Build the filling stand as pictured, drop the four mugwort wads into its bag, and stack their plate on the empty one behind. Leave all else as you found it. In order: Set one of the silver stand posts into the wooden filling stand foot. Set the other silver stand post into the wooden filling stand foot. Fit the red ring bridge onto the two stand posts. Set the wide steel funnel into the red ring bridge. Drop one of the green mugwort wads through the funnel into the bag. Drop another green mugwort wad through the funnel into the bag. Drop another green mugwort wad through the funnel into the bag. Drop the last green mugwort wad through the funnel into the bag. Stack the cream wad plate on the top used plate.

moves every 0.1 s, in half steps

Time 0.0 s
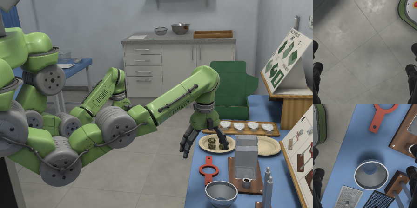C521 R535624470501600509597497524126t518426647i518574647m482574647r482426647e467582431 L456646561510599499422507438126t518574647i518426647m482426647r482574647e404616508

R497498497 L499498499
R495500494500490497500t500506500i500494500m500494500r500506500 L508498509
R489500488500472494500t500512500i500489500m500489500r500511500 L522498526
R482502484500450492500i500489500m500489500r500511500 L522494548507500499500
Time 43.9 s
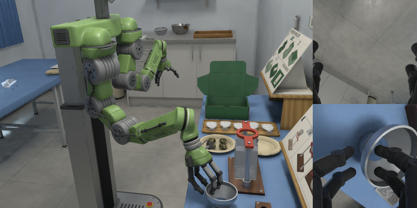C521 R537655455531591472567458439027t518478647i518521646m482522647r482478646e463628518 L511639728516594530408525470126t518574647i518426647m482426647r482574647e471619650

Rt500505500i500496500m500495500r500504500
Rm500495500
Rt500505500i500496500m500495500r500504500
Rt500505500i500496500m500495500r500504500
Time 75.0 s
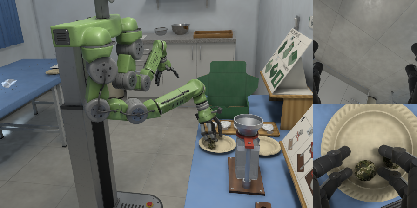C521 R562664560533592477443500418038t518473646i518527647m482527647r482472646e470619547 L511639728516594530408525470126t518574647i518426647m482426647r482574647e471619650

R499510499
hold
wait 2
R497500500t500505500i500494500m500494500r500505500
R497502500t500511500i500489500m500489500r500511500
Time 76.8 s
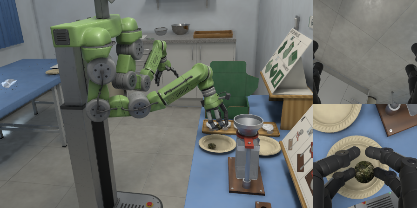C521 R567639543533592480447500415006t518487643i518508642m482519645r482479646e476610542 L511639728516594530408525470126t518574647i518426647m482426647r482574647e471619650

R520414430500494503500e542466477
R517412433501494501500e540462479
R517412436501496501500e541454476 Le500502500
R518410434501496501500e542446475 Le501504501
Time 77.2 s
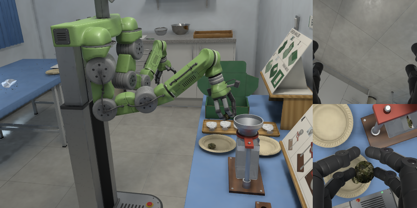C521 R571620529532593482450500413006t518487643i518508642m482519645r482479646e484601537 L511639728516594530408525470126t518574647i518426647m482426647r482574647e471619650

R518414428500494503500
R520422421499494501500
R522438414500494500500
R526454405501494501500
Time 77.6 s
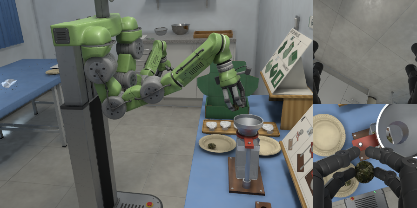C521 R576604513532593484454500411006t518487643i518508642m482519645r482479646e492589530 L511639728516594530408525470126t518574647i518426647m482426647r482574647e471619650

R526476399501496501500
R526496402500496500500
R520514427500496500500
R510522458
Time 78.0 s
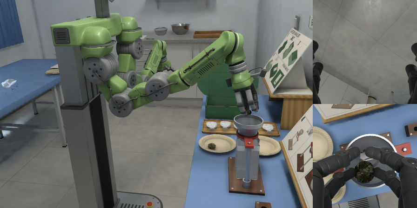C521 R581603494530594486457500410006t518487643i518508642m482519645r482479646e499583520 L511639728516594530408525470126t518574647i518426647m482426647r482574647e471619650

R502518482
R499506496
hold
hold
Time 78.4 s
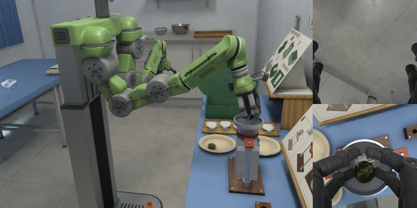C521 R582605491531594486458500409006t518487643i518508642m482519645r482479646e499585519 L511639728516594530408525470126t518574647i518426647m482426647r482574647e471619650

hold
hold
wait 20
R497496500r500512496
R497494500t500497501i500505501m500493498r500508498
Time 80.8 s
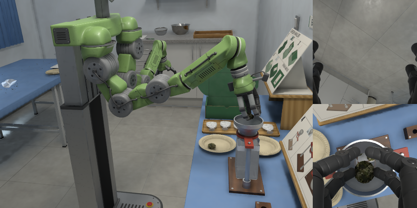C521 R582605492531594485458500409006t518487643i518508642m482519645r482479646e499585519 L511639728516594530408525470126t518574647i518426647m482426647r482574647e471619650

R497494500t500491502i500513503m500502500r500500499
R497494500t500487503i500518504m500508501r500495501
R499494499t500489502i500515503m500508501r500494501
R497492500500498500500m500507501r500494501
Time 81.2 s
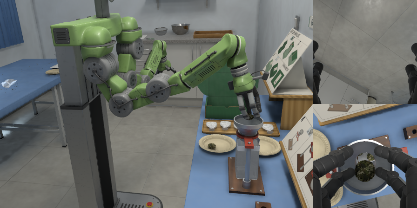C521 R582604492531594485458500409032t518475646i518523646m482525646r482475646e499584519 L511639728516594530408525470126t518574647i518426647m482426647r482574647e471619650

R492488512500496500500m500503501r500497501
R486482529500490500500m500501500r500499500
R477484560500482503500
R467492585500474503500
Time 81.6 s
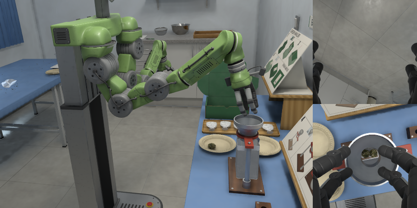C521 R580601498531594488464500407038t518473646i518527646m482528647r482472647e497583522 L511639728516594530408525470126t518574647i518426647m482426647r482574647e471619650

R462512598501470504500
R464532596503468503500
R467556585503468503500
R471574571501468501500e465564524 Le500498500
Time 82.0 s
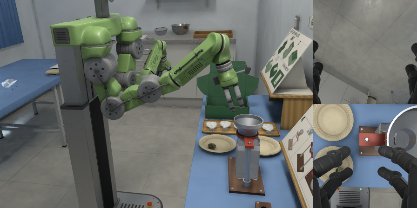C521 R573607519532595495486500401038t518473646i518527646m482528646r482473647e489589530 L511639728516594530408525470126t518574647i518426647m482426647r482574647e471619650

R472586558501468501500
R475592553501468501500
R475592553501468501500
R472592556503468500500
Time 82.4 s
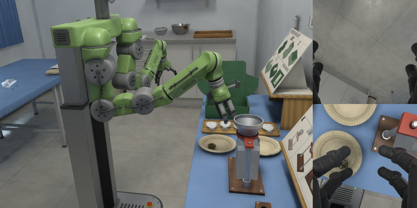C521 R568626531531595503510500401038t518473646i518527646m482528646r482473647e481604533 L511639728516594530408525470126t518574647i518426647m482426647r482574647e471619650

R471590557501468499500
R471588557501470499500
R471584560503470497500
R474580557502470496500
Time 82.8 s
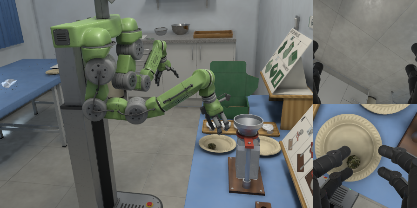C521 R562645544531595511532500405038t518473646i518527646m482528646r482473647e472615536 L511639728516594530408525470126t518574647i518426647m482426647r482574647e471619650

R480566540500478497500
R487548521501488499500
R494526505501494499500
hold
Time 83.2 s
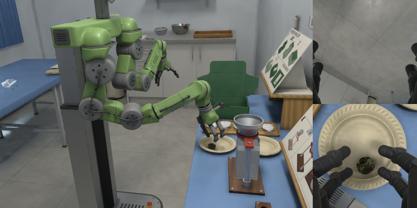C521 R559656550531594514543500410038t518473646i518527646m482528646r482473647e467621537 L511639728516594530408525470126t518574647i518426647m482426647r482574647e471619650

R499498499
hold
hold
hold
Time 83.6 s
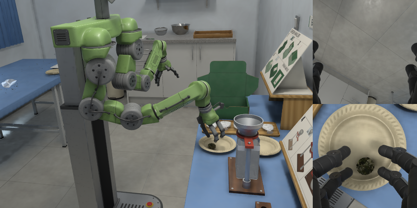C521 R559656550531594515543500410038t518473646i518527646m482528646r482473647e467621537 L511639728516594530408525470126t518574647i518426647m482426647r482574647e471619650

R497510497
R497524497
R496532498
R497534500
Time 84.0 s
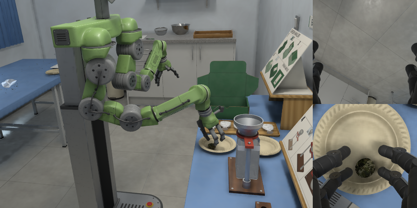C521 R559661550531594515543500410038t518473646i518527646m482528646r482473647e466623537 L511639728516594530408525470126t518574647i518426647m482426647r482574647e471619650

R497530500
R497522500
R497512497
hold
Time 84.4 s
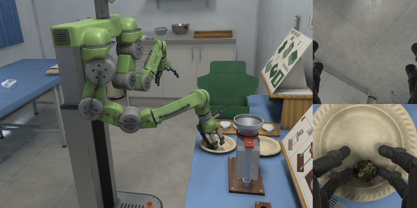C521 R559666550531594515543500410038t518473646i518527646m482528646r482473647e465625537 L511639728516594530408525470126t518574647i518426647m482426647r482574647e471619650

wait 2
R499500499t500505500i500495500m500495500r500506500
R499502499t500510500i500490500m500489500r500511500
Rt500511500i500489500m500488500r500512500
R497500500t500500499i500499500m500498499r500502499
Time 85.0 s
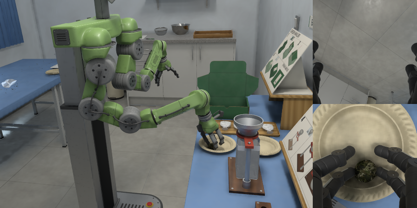C521 R559666550531594515543500410022t518481646i518520646m482523647r482477648e465625537 L511639728516594530408525470126t518574647i518426647m482426647r482574647e471619650

Rt500499499i500498498m500494497r500507497
R499498499t500502498i500494497m500488495r500512495
R499478499t500506498i500490496m500486495r500514495
R500452494500502500500i500492497
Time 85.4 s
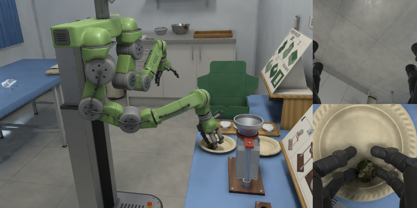C521 R559664550531594515543500410015t518483645i518514644m482523646r482478646e465624537 L511639728516594530408525470126t518574647i518426647m482426647r482574647e471619650

R505428482500510500500
R511414465500518500500i500499500
R519410453500522500500
R520410446500524500500
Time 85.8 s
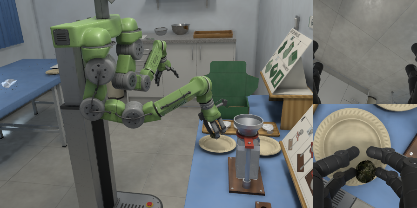C521 R562648544532594511533500406009t518485644i518510642m482522646r482479646e470618536 L511639728516594530408525470126t518574647i518426647m482426647r482574647e471619650

R520412443500524500500
R520412443500524500500
R520410446500524500500
R519410444500526500500e546450485
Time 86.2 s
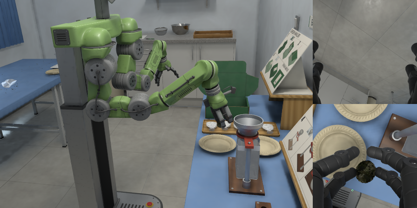C521 R567629532534594506516500401009t518485644i518510643m482522646r482480646e478607533 L511639728516594530408525470126t518574647i518426647m482426647r482574647e471619650

R518410445500526500500e546450482
R520410446500524500500
R521414440500524500500
R522422433499524499500
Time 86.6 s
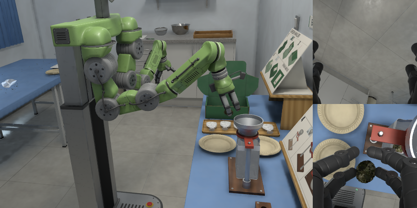C521 R571610520534594500497501400009t518485644i518510643m482522646r482480646e488595529 L511639728516594530408525470126t518574647i518426647m482426647r482574647e471618650

R528436422499526499500
R531454413500526500500
R535474408499524499500
R532492411499522499500
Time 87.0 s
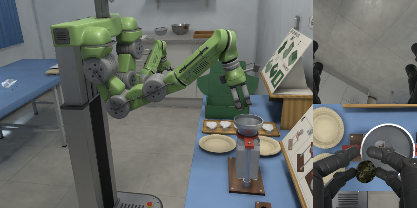C521 R578600502533594493479500402009t518485644i518510643m482522646r482480646e496585522 L511639728516594530408525470126t518574647i518426647m482426647r482574647e471618650

R522510433499516499500
R513520461499510499500
R505516485
R500504497499502499500
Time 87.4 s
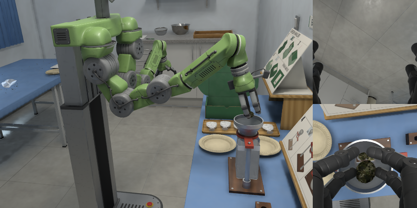C521 R582603492532594490470500404009t518485644i518510643m482522646r482480646e500585517 L511639728516594530408525470126t518574647i518426647m482426647r482574647e471618650

R497500500
hold
hold
hold
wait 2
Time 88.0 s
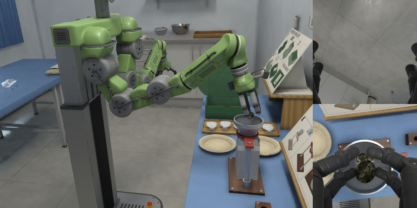C521 R582603492532594490470500405009t518485644i518510643m482522646r482480646e500585517 L511639728516594530408525470126t518574647i518426647m482426647r482574647e471618650

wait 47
R497496500
R497494500t500498500i500503500m500491497r500508497
R497494500t500492502i500510503m500498500r500501500
R497494500t500488503i500516504m500505501r500494501
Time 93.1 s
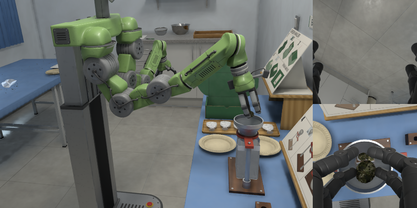C521 R582602492532594490470500405014t518483644i518513643m482522646r482479646e500585517 L511639728516594530408525470126t518574647i518426647m482426647r482574647e471618650

R497494500t500489503i500514504m500506501r500493501
R496492501501502499500i500509502m500506501r500493501
R488490511504510499500m500503500r500496500
R478488523507520499500i500502500r500499500
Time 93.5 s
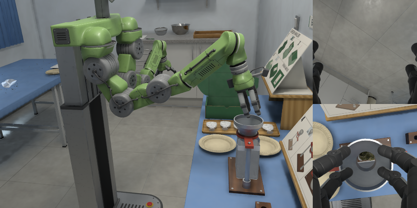C521 R581601493533594490467501405038t518473647i518526647m482528647r482472647e499585518 L511639728516594530408525470126t518574647i518426647m482426647r482574647e471618650

R459494549517540498500e471504524
R441502571524560497500e456516535
R435518583528570498500e452528542
R440536580528572498500
